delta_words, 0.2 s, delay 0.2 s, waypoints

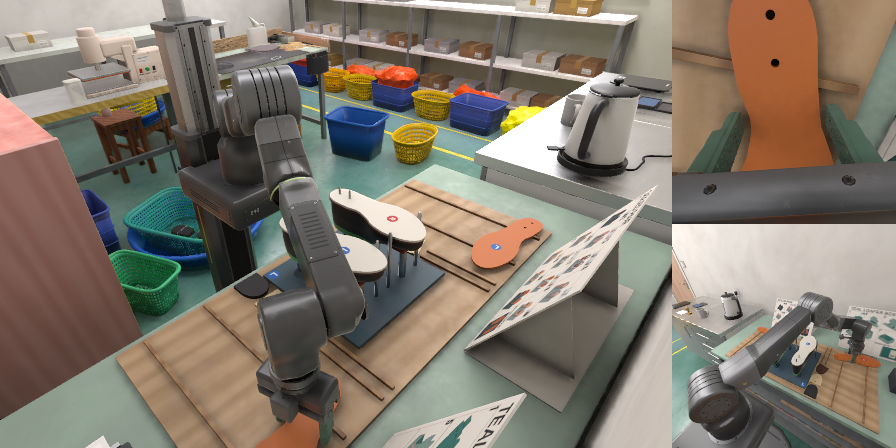R -72 619 365, 0 100 0, 88 0 -47, 71. Base. Camera 650, -2 56 83, 100 3 0

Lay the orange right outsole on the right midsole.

R right 1 down 2 B500500500
